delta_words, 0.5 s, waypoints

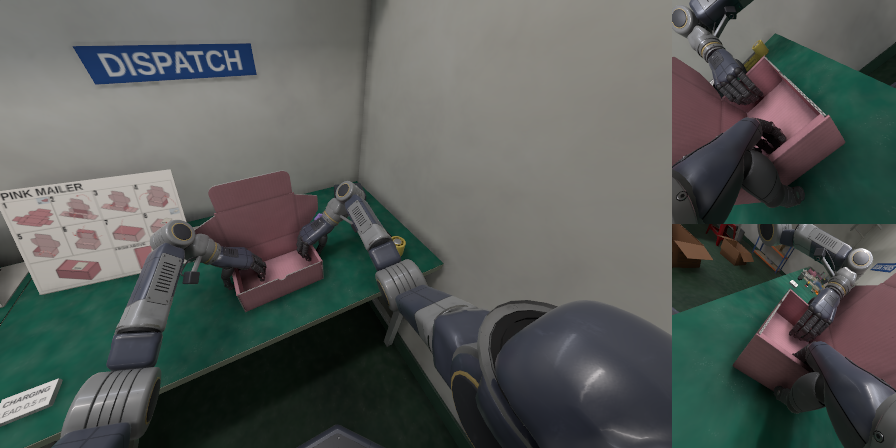R -77 562 490, -13 99 -6, -88 -14 -45, 4, tips 15 40 124, 20 59 124, 4 59 124, -12 60 122, -28 66 109. L -269 569 398, -3 100 -1, -92 -3 -40, 71, tips 16 -3 124, 21 -91 125, 5 -87 125, -12 -85 122, -27 -87 109. Base. Camera 1387, 0 65 76, 100 0 0

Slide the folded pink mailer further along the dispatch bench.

R left 1 down 1 tipaway 0 close 4t503525488i500491496m500495497r500496498l500500500 L left 1 down 8 tipnear 1 tipleft 1 close 1t499499500i499500500m499499501r500500500l500500500 B578494501
